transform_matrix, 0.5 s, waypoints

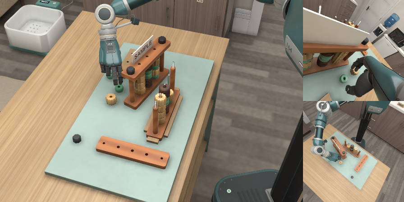R 589 -297 94, 0 0 -100, 3 100 0, 53, tips 15 13 124, 24 81 125, 6 81 126, -10 40 66, -21 39 59. Base. Camera 671 771 1064, -13 -68 -72, -98 20 0
matrix: -1.000 0.030 -0.003 0.589 0.030 1.000 0.004 -0.297 0.003 0.004 -1.000 0.094; gripper: 0.053; thumb: 0.015 0.013 0.124; index: 0.024 0.081 0.125; middle: 0.006 0.081 0.126; ring: -0.010 0.040 0.066; little: -0.021 0.039 0.059
base: 0.000 0.000 0.000

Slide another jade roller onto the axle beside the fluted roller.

matrix: -0.999 -0.040 0.005 0.588 -0.040 0.999 0.004 -0.294 -0.005 0.003 -1.000 0.078; thumb: 0.014 0.013 0.124; little: -0.021 0.039 0.060
